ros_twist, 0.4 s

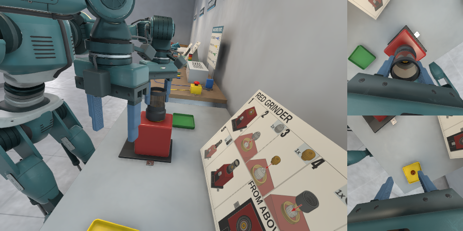R 480 -297 232, 1 0 -100, 99 -16 1, 66. L 488 -31 200, 0 0 -100, -72 -69 0, 57. Base. Camera 624 -562 408, -12 89 -43, 98 19 11

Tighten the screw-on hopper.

right_twist: {linear: {x: 0.000, y: 0.000, z: 0.000}, angular: {x: 0.00, y: 0.00, z: 0.00}}
right_gripper: {position: 0.066}
left_twist: {linear: {x: 0.001, y: 0.001, z: 0.000}, angular: {x: 0.00, y: 0.00, z: -0.07}}
left_gripper: {position: 0.070}
cmd_vel: {linear: {x: 0.000, y: 0.000}, angular: {z: 0.000}}
